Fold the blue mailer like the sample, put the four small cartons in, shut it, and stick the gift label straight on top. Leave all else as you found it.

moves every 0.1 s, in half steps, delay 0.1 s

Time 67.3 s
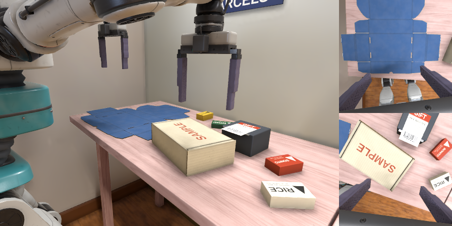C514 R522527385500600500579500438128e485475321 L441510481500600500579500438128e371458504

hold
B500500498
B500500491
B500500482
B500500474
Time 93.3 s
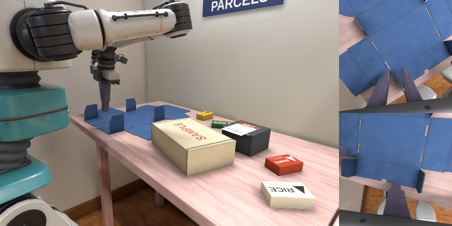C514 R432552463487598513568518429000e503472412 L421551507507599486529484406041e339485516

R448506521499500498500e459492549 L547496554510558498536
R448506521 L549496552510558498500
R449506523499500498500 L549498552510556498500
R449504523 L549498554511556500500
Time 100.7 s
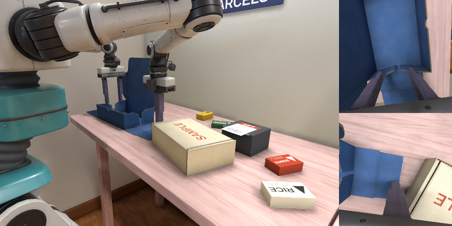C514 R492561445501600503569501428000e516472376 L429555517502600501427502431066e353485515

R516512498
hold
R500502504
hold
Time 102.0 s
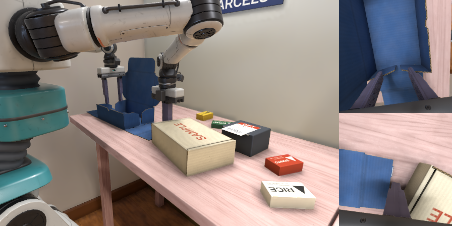C514 R498570444501600500569500428000e516475377 L429555517502600501427502431066e353485515

R497514508
R493504514
R491504514
R494504511
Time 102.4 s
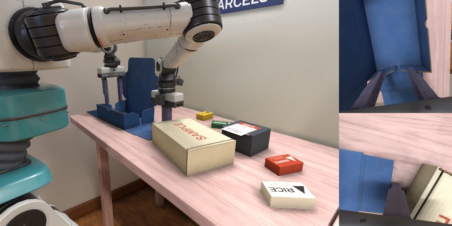C514 R497573444501600500569500428000e516476379 L429555517502600501427502431066e353485515

R495502509
R495500509
R495494509505500507500
R494486511511500511500
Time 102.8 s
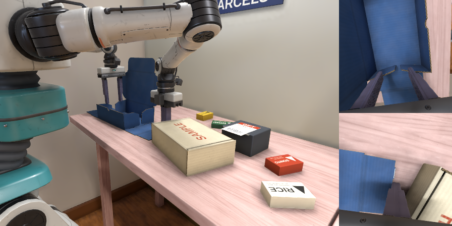C514 R497573445501600500569499428000e516476379 L429555517502600501427502431066e353485515

R494480513518500519500
R493476514525500525500
R491474514528500528500
R488474518528498528500
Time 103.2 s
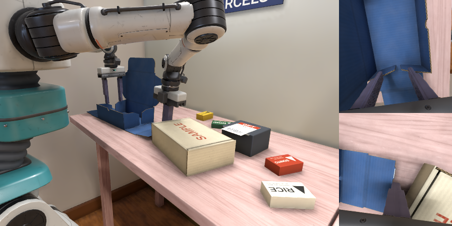C514 R496570445489599511568515428000e517478369 L429555517502600501427502431066e353485515

R485474521527500524500
R481472527523500519500
R467472541513500512500
R454474553e504482537
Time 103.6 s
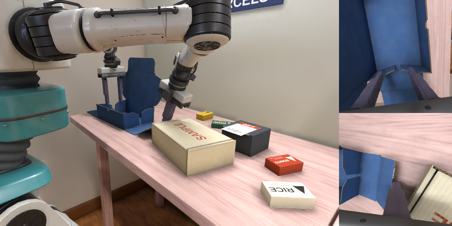C514 R494563448473592528564539434000e516482357 L429555517502600501428502431066e353485515

R449472557
R452470553
R468482534
hold
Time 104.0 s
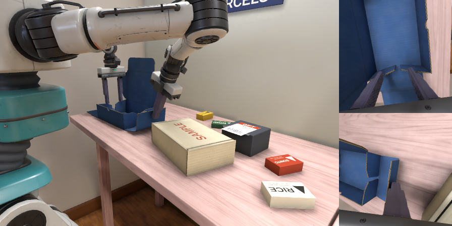C514 R484557458472591530563541434000e517478367 L429555517502600501428502431066e353485515

hold
hold
hold
R497500503501500502540
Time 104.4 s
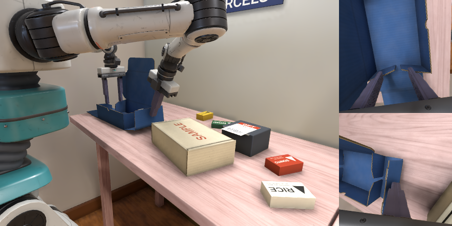C514 R483556460472591530563542434000e517477368 L429555517502600501427502431066e353485515

R494498507501500502540
R482494520501500502540
R468492534501500504540
R464498538504500505540
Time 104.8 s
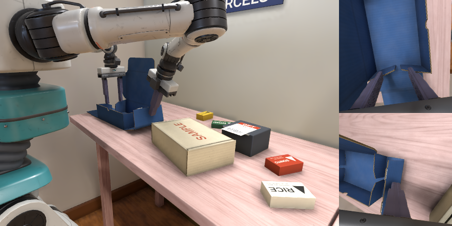C514 R481555461471591531562542434000e517477370 L429555517502600501427502431066e353485515

R465504537507500506540
R468510534504498505540 L497528503500498504500
R472514533499498503540
R472512533491500493536e489482565
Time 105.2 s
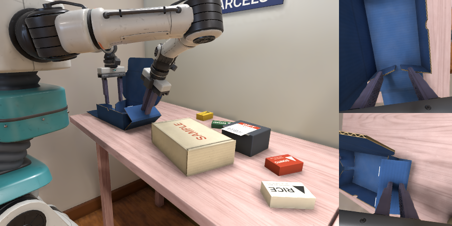C514 R474555469468589534561547436028e516478377 L429555517502600501428502431065e353485515

R467514537485500484500e479468588
R462516541480498482500e467468606
R461524543477498481500
R469536536477500481500
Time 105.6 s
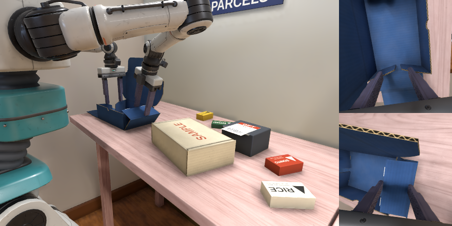C514 R469554474480595522566530431065e512470394 L429555517501600502428502431066e354485515

R481548523480500482500
R493560509483498485500
R502568499487498490500
R508584493495498498500 L495526504497500503500
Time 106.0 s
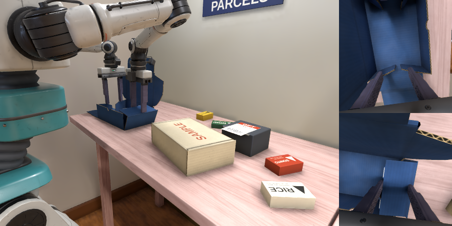C514 R466556477499600502569502427065e500465413 L429555517502600502428502431066e354485515

R510596492
R501504508499500503500 L505506507498500501500
R495466515500500500500
hold
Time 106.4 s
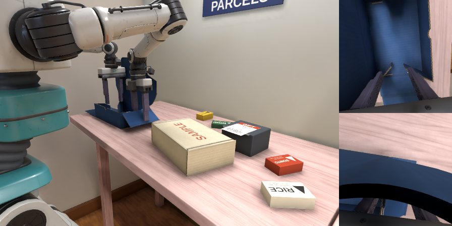C514 R469562474506600493569491428064e498468418 L430556518501600501428502431066e353485515

hold
L503508497
R501502502501500502503
R499502503 L500508500
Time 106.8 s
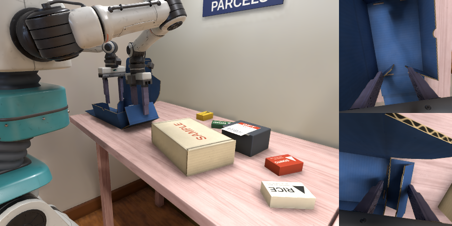C514 R469559475506600495568492427064e498466416 L430555518502600501428502431066e354485515

R501500502
R501486497503502503500
R502472493505502507500
R496468484507502508500
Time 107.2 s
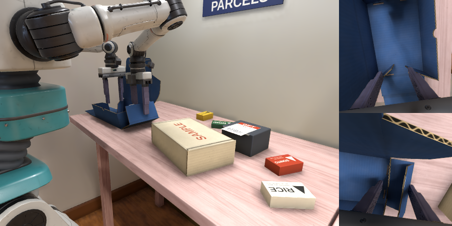C514 R469557475505600496568494427067e499466415 L430555518502600501428502431066e354485515

R487472473507500508500e522480457
R476482460505500507500e516480464
R466494451
R465504456
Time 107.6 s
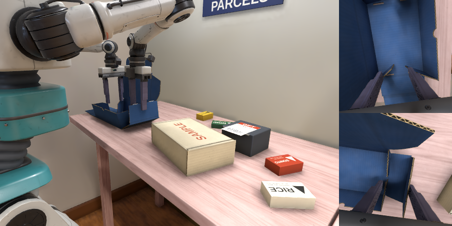C514 R466551469499600501568501426067e504462407 L430555518502600501428502431066e354485515

R470510469
R483516483
R494520496
R504520505
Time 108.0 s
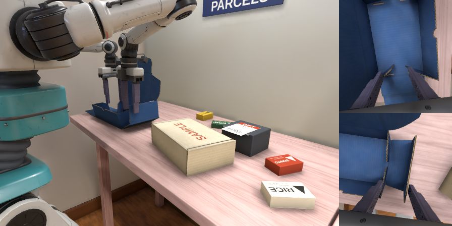C514 R460553462499600501568501426067e504461405 L430555518502600501428502431066e354485515

R511518511
R515522511
R515522511
R511518506 L497510499
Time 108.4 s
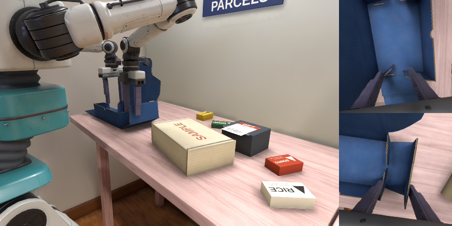C514 R462555464499600502568502426067e505463406 L430555518502600501428502431066e354485515

L497512499
L488516503497502503500
L478518509496504506500
L471522514
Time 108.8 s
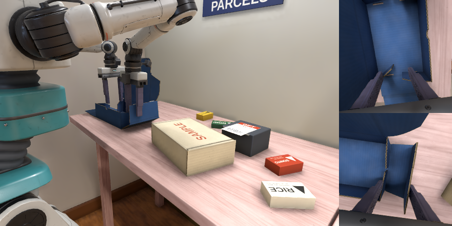C514 R463556465498600502568503426067e505464406 L429556517502600501427502431066e353485515

L474526515
L480530514
L485534512
R501498497
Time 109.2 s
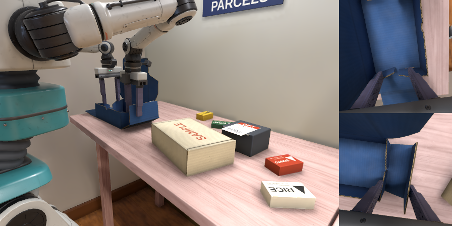C514 R463556465498600502567503426067e505464406 L425556519502600501426502433065e349485516

R503480497e495482498 L493532509
R510456503e496472489
R521442505500498500500
R541460495503500503500
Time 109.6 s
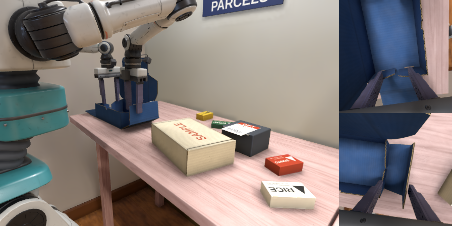C514 R463551464499600501568502426067e504461405 L425556519502600501426502433065e349486516

R559486481507500506500
R569502473508500510500
R571508472508500510500
R561520476508500510500e524528426
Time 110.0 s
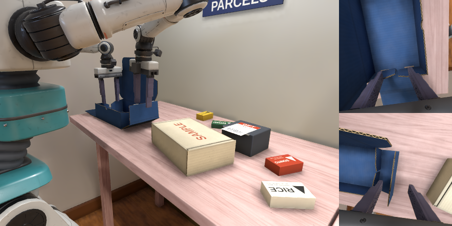C514 R475545460494600506568509427067e511462390 L424556519502600501426502433065e349486516

R548534481510500509500e517526435
R532552487509500507500
R517564493507500508500
R506546500
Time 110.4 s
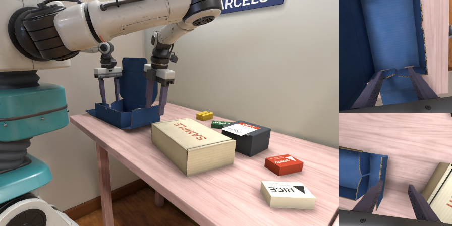C514 R485552455487598514567519428067e515469376 L424556519502600501426502432065e349485516

R503518503
R503516503497502499500
hold
hold
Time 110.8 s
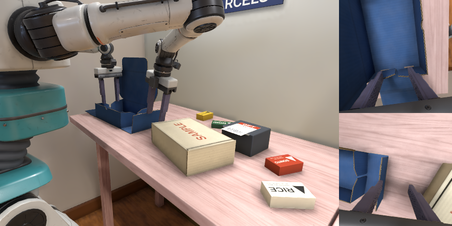C514 R486557454484597518566524429067e516472373 L424556519501600501426502432065e349485516

R507494502
R510480498
R516486491494500496500
R521508483491500493500
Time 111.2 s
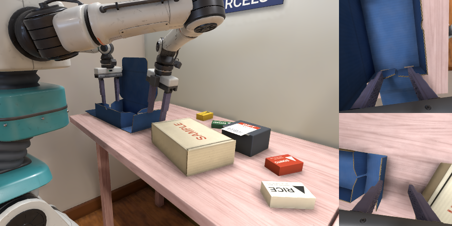C514 R487555454485597517566523428067e516472372 L424556519501600501426502432065e349485516

R515540490487500490500
R504566500484500487500e496500555
R493580509483500483500
R490578517483500483500
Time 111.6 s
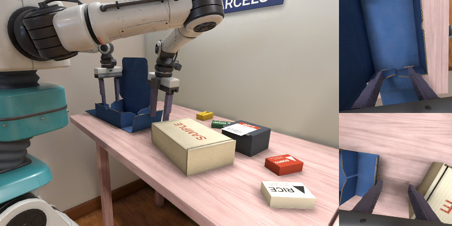C514 R489561450491599509567513427067e516472377 L424556519501600502426502432065e349486516

R485552521490500491500
R482530524497500497500
R484514524
R488504520
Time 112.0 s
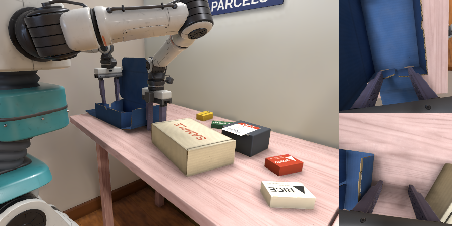C514 R486573454499600501568501426067e513474392 L424556519501600501426502432065e349486516

R490494517505500507500
R489482515511500511500
R488476518517500517500
R481476523524500523500e513504447
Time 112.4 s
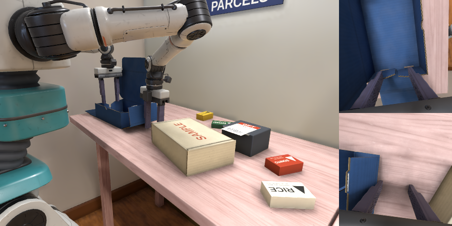C514 R483571457496600504568506426067e513474391 L424556519501600501426502432065e349486516

R477478529527500524500
R473478534527500524500
R471480535526500526500
R473482534526500526500
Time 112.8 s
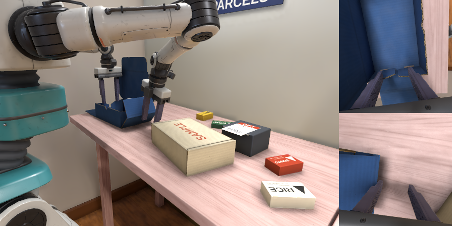C514 R478566463479595523564531430067e516477381 L424556520501600501427502432065e349485516

R476486531525500525500
R482486526523500521500
R490482517517500515500 L501532502
R494480511510500509500
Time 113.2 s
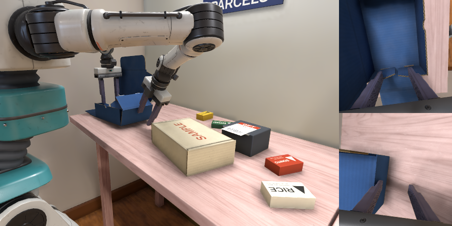C514 R473562468463584540557555438067e517483373 L424556520501600502427502432065e349485516

R490490517504500505500
R480500525
R474502532491500495500e497480551
R476500531487500488500e491468570
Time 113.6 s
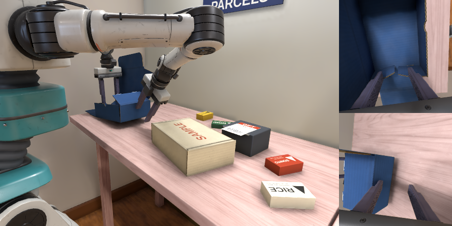C514 R470559472459580544554560441067e517484373 L424556520501600502427502432065e349485516

R482498526492500490500
hold
hold
hold
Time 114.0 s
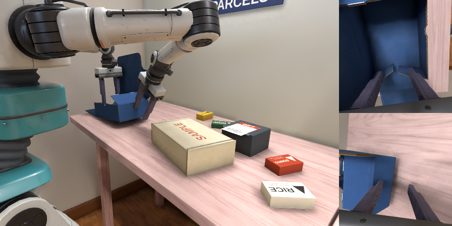C514 R468558474465585539557552437066e516479381 L424556521500600503427502431066e349485516

hold
R496510510
R500518504500500500500
R504524500
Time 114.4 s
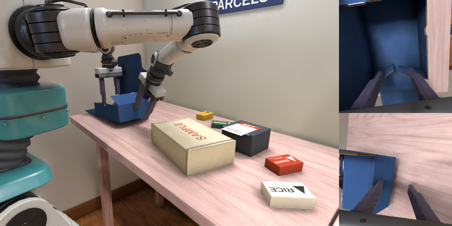C514 R468559474464585539557553437066e516479381 L424556521500600502427502432066e349485516

R506526500
R507528497497500499500
R510526494497500497500
R518516486491500493500
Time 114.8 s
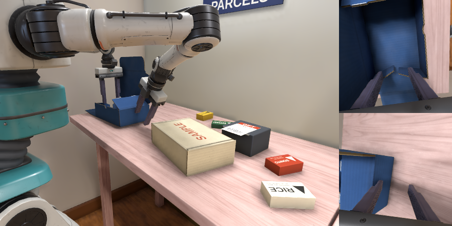C514 R470564472465585538558552437067e516482380 L425556520501600501426502432065e349485516

R525502477487500490500
R529494471489500489500
R532490468493502492500
R528486472497500499500
